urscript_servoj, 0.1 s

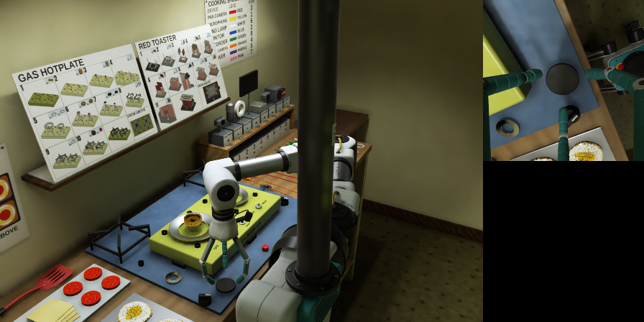R joints 95 77 -96 127 -92 87 105, 353 -283 60, 0 0 -100, -57 82 0, 71, tips 0 -42 199, 36 21 200, -36 21 199. Torso joints 343. Base. Camera -215 536 914, 47 -76 -44, -85 -52 -1
servoj([1.6605, 1.3479, -1.6743, 2.2187, -1.6022, 1.5241, 1.8394])
rq_move(152)
set_thumb([0.000, -0.042, 0.199])
set_index([0.036, 0.021, 0.200])
set_middle([-0.036, 0.021, 0.199])
set_torso([0.343])
set_base([0.000, 0.000, 0.0000])

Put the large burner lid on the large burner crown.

servoj([1.6530, 1.3484, -1.6780, 2.2189, -1.6091, 1.5139, 1.8393])
rq_move(151)
